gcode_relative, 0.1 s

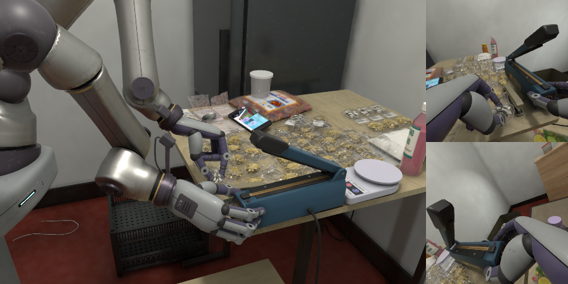R 585 154 792, 62 69 -37, 71 -69 -11, 55, tips 17 17 137, 26 88 138, 6 90 138, -15 91 133. L 501 251 788, 33 -33 -88, -78 -62 -6, 0, tips 17 -38 136, 23 -62 138, 6 -33 89, -11 -28 77. Camera 654 -395 1212, -21 86 -46, 97 24 1

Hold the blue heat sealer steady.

T1 G91 G1 X0.0 Y0.0 Z0.0 A0.0 B0.0 C0.0 S40.8
T2 G91 G1 X8.5 Y-2.1 Z12.6 A0.9 B-1.6 C-0.1 S0.0
T2 M100 (middle) 0.0 0.4 -1.2
T2 M100 (ring) 0.0 -0.2 -1.2
